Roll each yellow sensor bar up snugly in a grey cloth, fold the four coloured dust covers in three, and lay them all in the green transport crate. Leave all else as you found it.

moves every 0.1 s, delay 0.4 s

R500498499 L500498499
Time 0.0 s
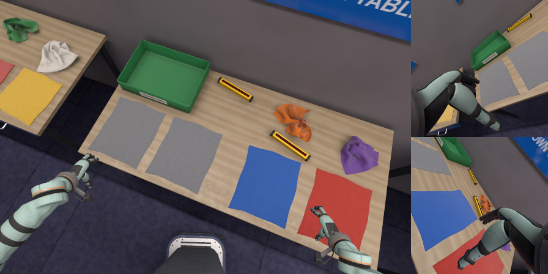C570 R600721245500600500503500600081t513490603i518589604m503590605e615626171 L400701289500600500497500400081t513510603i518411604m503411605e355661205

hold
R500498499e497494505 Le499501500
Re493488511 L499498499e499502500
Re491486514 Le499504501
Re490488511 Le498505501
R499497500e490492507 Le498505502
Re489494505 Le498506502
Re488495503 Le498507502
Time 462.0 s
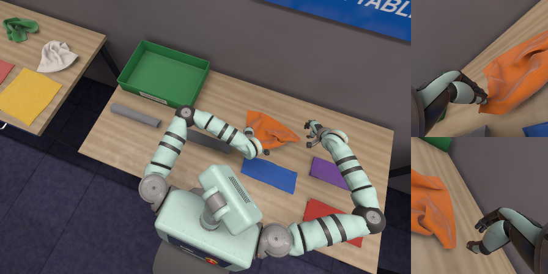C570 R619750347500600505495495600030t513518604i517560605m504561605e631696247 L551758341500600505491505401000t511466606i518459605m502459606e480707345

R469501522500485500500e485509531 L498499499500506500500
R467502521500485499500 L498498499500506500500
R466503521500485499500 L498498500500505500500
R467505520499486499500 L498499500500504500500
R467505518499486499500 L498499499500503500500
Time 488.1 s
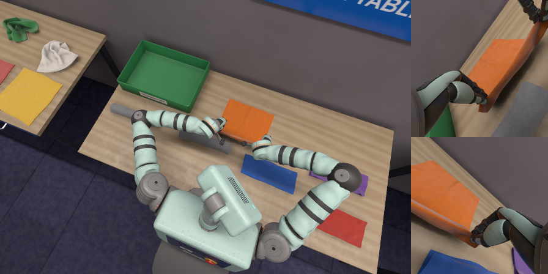C570 R568758333496600495561507579000t513531605i518541605m504541605e607675277 L519758354496600494443493418000t510465606i518460605m502458606e434722348

R507510516510500493500e493509512 L508510516510500493500
R507512515510500493500 L508512515510500493500
R507513514510500493500 L507514513510500493500
R507515512509500494500 L507515512510500494500
R505518509508500495500 L505517509509500494500
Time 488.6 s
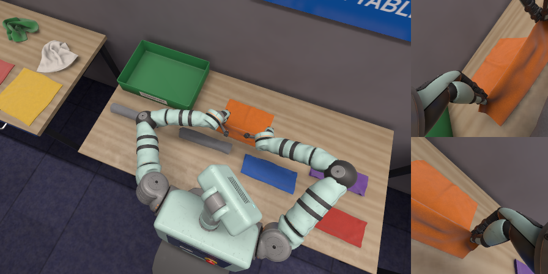C570 R573762344501600501561498579000t513531605i518541605m504541605e605680282 L524762365501600501443502418000t510465606i518460605m502458606e436729348

R503519506507500495500 L503519505507500495500
R501516503505500496500 L502516502505500496500
R501511500503500498500 L501512500
R500505499 L500505499502500499500
hold
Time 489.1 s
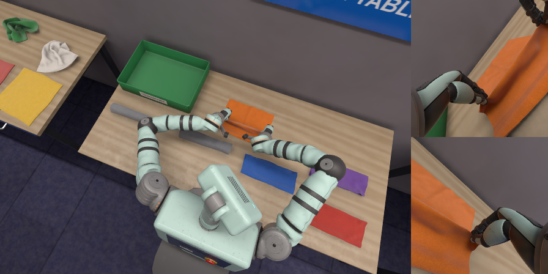C570 R577771351513598517560479577000t513531605i518541605m504541605e602688288 L528771373512598518444521420000t510466606i518460605m502458606e435740344

hold
L500499499
hold
R501496499498500502500 L500495500497500501500
R501491499495500504500 L500490500494500503500
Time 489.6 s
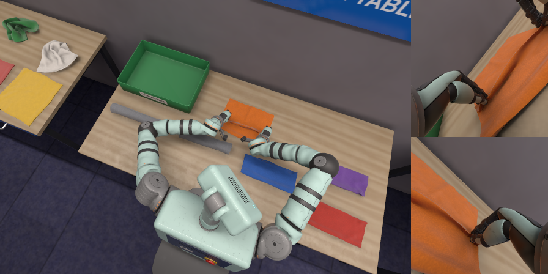C570 R577775352516597520559474576000t513531605i518541605m504541605e602691290 L529776374515597522445526421000t510466606i518460605m502458606e434742343

R501486499493500505500 L500484500492500505500
R501481499492500506500 L500480499492500506500
R499480495493500506500 L499480496492500506500
R497480492494500505500e503485492 L497480492493500505500
R496483489494500505500 L496482489494500505500
R495485488494500505500 L495485487494500504500
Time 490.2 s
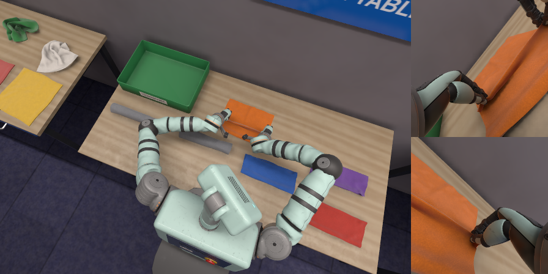C570 R577772352510599512560485578000t513531605i518541605m504541605e604687286 L529771374509599512444515419000t510466606i518460605m502458606e437737346

R496490489494500504500 L496490489494500504500
R497493492496500502500 L497493492496500503500
R498496495498500501500 L498496495
L499497497499500501500
hold
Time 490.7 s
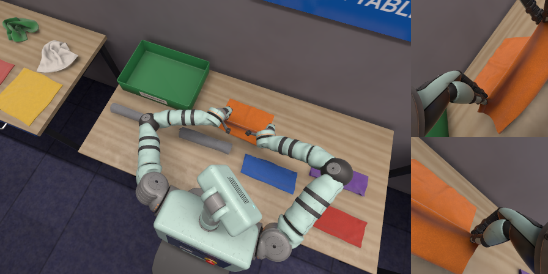C570 R575764347500600501561499579000t513531605i518541605m504541605e605681282 L527764369501600501443501418000t510466606i518460605m502458606e438730348

hold
R500497498 L500498499
R499493496 L499494498
R498489494 L498489496
R497485492499500501500 L498485494499500500500
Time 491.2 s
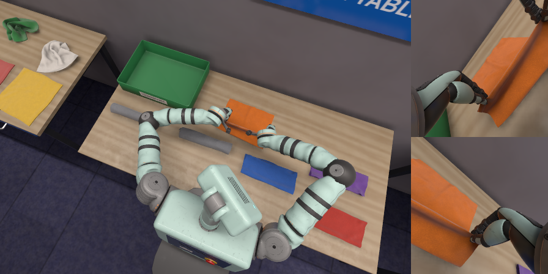C570 R574762345498600498561503579000t513531605i518541605m504541605e606679281 L526762367498600497443496418000t510465606i518460605m502458606e439727348

R496483489498500501500 L498484492499500501500
R495485488498500501500 L496487490499500501500
R495489488498501501500 L495491489498500501500
R495495488498500502500 L495495487498500502500
R495500488498500502500 L494500485498500502500
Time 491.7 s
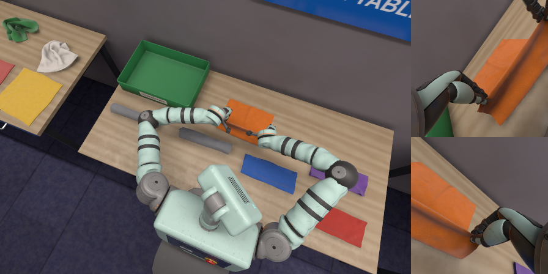C570 R573757343497600497561504579000t513531605i518541605m504541605e606675278 L525757365498600496443495418000t510465606i518460605m502458606e439723349

R496503488498500502500 L495505485498500501500
R497506491498500501500 L495508488498500501500
R499510496 L497512494
R501512502 L500514501
R503510508501500500500 L503510507
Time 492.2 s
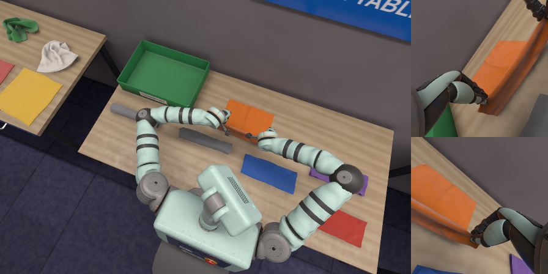C570 R570755336494600493561509579000t513531605i518541605m504541605e607673275 L523755359495600493443492418000t510465606i518460605m502458606e437721349

R505506512502500499500 L505505511502500499500
R506504514503500498500 L506502513503500498500
R506504515503500497500 L506502514503500498500e504513500
R506505515503500497500e495508509 L506504513503500498500e504513499
R506507514503500498500 L505506513504500498500
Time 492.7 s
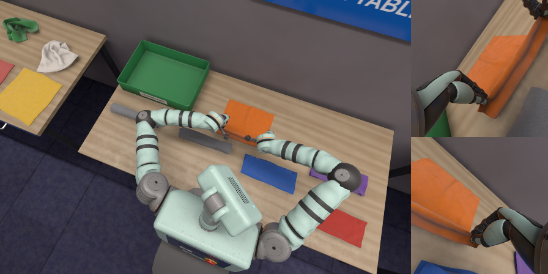C570 R571760338494600493561509579000t513531605i518541605m504541605e607677278 L523762359495600492443490418000t510465606i518460605m502458606e437725348

R506507513504500498500 L505506512504500497500
R505509511504500498500 L504508510504500497500
R504510511504500497500 L504509510504500497500
R504511510505500496500 L504510509505500497500
R503513507505500497500 L503512507505500497500
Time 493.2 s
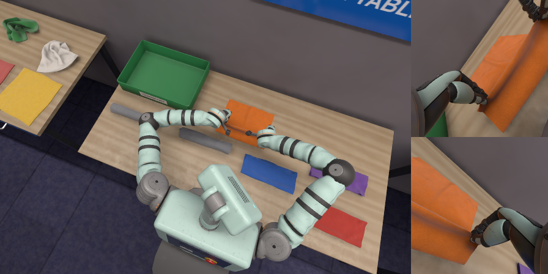C570 R575764346498600498561503579000t513531605i518541605m504541605e605681282 L526765367498600498443497418000t510465606i518460605m502458606e439731348

R502514504505500497500 L502513504505500497500
R501512501 L501511502504500497500
R500508500502500498500 L500508500
R499504499502500499500 L500503499
hold
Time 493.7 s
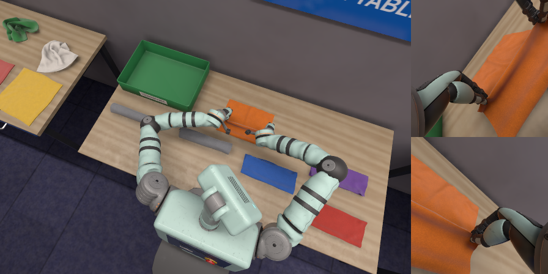C570 R577770352504600505561494579000t513531605i518541605m504541605e604686286 L528771373503600504443506418000t510465606i518460605m502458606e439735346

hold
hold
R500496500501500499500 L500497500502500499500
R501494501502500498500 L500494500504500498500
R501494502504500497500 L500494502505500497500
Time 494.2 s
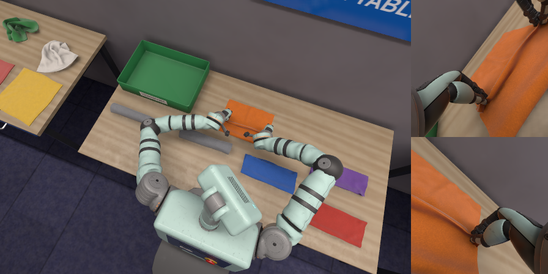C570 R577775353506599508561489578000t513531605i518541605m504541605e604690288 L529775373506600508443510418000t511466606i518460605m502458606e438739345

R501495503505500496500 L501496504506500496500
R501497504505500496500 L503497506506500496500
R502499504505500496500 L503499506505500497500
R502502502505500496500 L502501504505500497500
R500503499504500497500 L501503501504500497500
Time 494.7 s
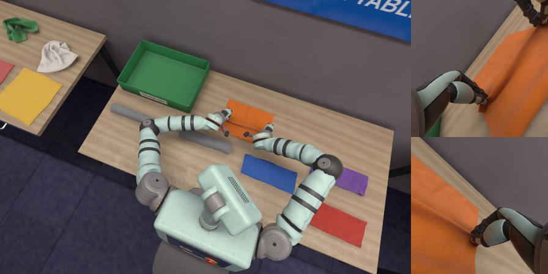C570 R578773354511599514560483578000t513531605i518541605m504541605e603689288 L529774375510598515444518419000t511466606i518460605m502458606e437740345

R499504498503500498500e495504505 L500503498503500498500
R499504498 L499504497502500499500
R499502498 L499502498501500499500
R500500498
L500499499
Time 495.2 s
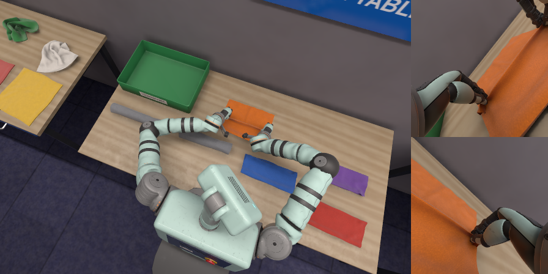C570 R579775356516596521559473576000t513531605i518541605m504541605e601691290 L530775377515596523445527421000t511466606i518460605m502459606e436743343

hold
R500499499 L500498499
R501495499497500502500 L500494499497500502500
R501490499495500504500 L500489499494500504500
R500484497493500506500 L500483497492500506500
R499480495492500506500 L499479495490500507500
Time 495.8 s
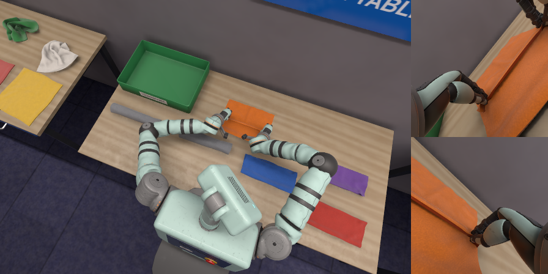C570 R578775356517596521559473576000t513531605i518541605m504541605e601692291 L530776377516596523445528421000t511466606i518460605m502459606e435744343

R498479492492500506500 L497478492491500506500
R496480490493500505500 L496479489493500505500
R495481488495500504500 L495481487495500504500
R495483486495500504500 L494483486495500504500
R494484485495500503500 L494484485495500504500
